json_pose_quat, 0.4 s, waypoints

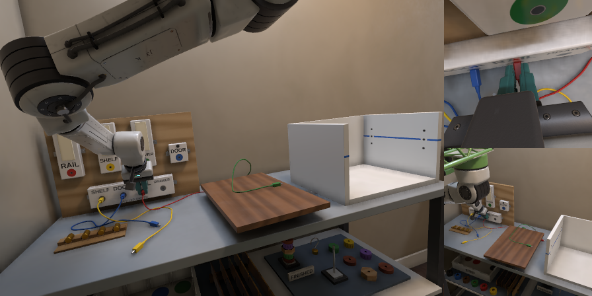R 821 241 69, 57 -6 -82, -10 -100 0, 11. Base. Camera -5 231 305, 92 -36 -14, -37 -92 -10
{"arm": {"position": [0.821, 0.241, 0.069], "rotation": [0.015, 0.953, -0.048, 0.299], "gripper": 0.011}, "base": [0.000, 0.000, 0.000]}

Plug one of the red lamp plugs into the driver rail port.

{"arm": {"position": [0.822, 0.240, 0.070], "rotation": [0.015, 0.952, -0.048, 0.303], "gripper": 0.024}}
